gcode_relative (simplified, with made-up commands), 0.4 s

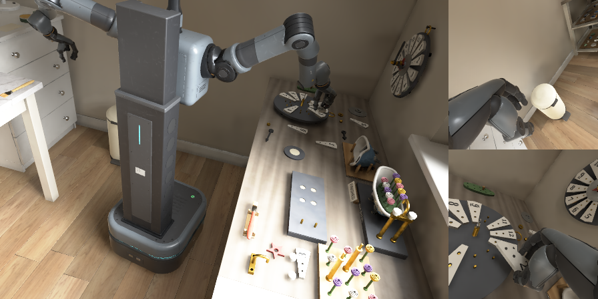R 422 -592 866, 0 -1 -100, 79 -61 0, 32, tips 17 23 123, 26 71 124, 6 71 124, -14 43 56. L 174 662 821, 1 0 -100, -98 18 -1, 36, tips 17 -21 124, 26 -73 124, 6 -73 125, -13 -40 67. Base. Camera -995 -580 1530, 77 22 -60, 38 -91 15

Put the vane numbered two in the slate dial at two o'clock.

T1 G91 G1 X17.4 Y19.5 Z-31.4 A-0.1 B-0.2 C-4.2 S16.6
T2 G91 G1 X0.0 Y0.0 Z0.0 A0.0 B0.0 C0.0 S35.7
